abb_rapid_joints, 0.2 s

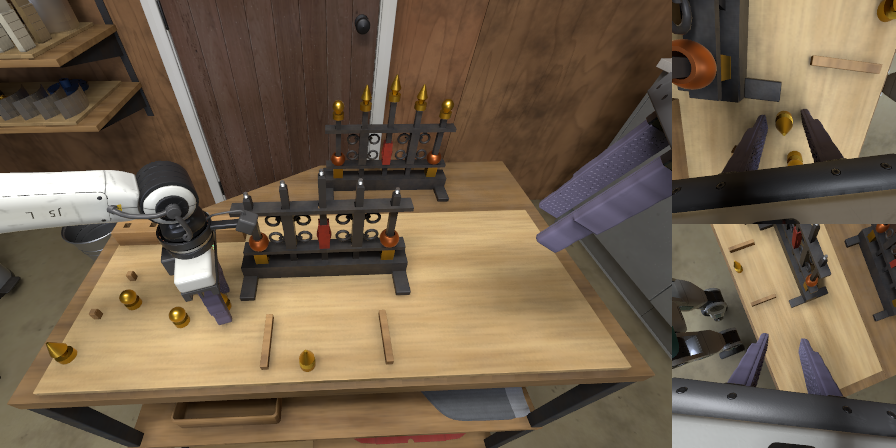R joints 127 75 -99 122 -64 87 -9, 374 -254 292, 17 29 -94, 86 -51 0, 47. L joints 91 40 -110 102 -93 71 -13, 450 186 27, 0 0 -100, -97 -25 0, 52. Torso joints 360. Base. Head -3 46. Camera 150 -4 530, 69 -4 -72, -5 -100 0
T_ROB_R: MoveAbsJ [126.6,75.0,-99.2,122.2,-64.3,87.3,-9.3], vmax, fine, tool0;
T_ROB_R: g_MoveTo 47.4;
T_ROB_L: MoveAbsJ [91.4,40.1,-109.8,101.7,-92.8,71.3,-13.5], vmax, fine, tool0;
T_ROB_L: g_MoveTo 51.8;
Set_torso [360.0];
Set_base [0.0,0.0,0.0];
Set_head [-3.0,45.9];

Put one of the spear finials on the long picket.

T_ROB_L: MoveAbsJ [91.4,40.1,-109.8,101.7,-92.8,71.4,-14.0], vmax, fine, tool0;
T_ROB_L: g_MoveTo 11.9;
Set_base [-0.2,0.0,0.0];
Set_head [-2.9,45.9];
